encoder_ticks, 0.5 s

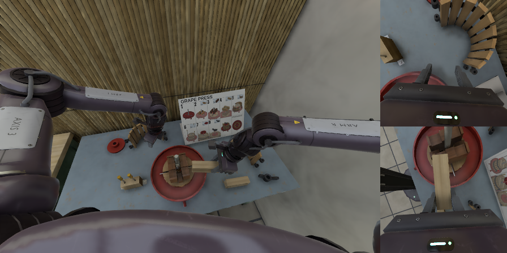R joints 98 48 -113 128 -53 0 -108, 348 -72 199, -3 36 -93, 100 7 0, 33. L joints 98 34 -123 98 -73 -8 -130, 480 244 142, 7 28 -96, 97 -22 1, 57. Torso joints 807. Base. Camera 132 7 732, 62 6 -78, 10 -99 0
3166,2599,757,3506,1447,2045,822,33,3167,2436,645,3164,1214,1954,574,57,807,0,0,2048

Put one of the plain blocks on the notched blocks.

3116,2339,807,3388,1449,2057,831,24,3167,2436,646,3166,1215,1954,575,57,808,0,0,2048
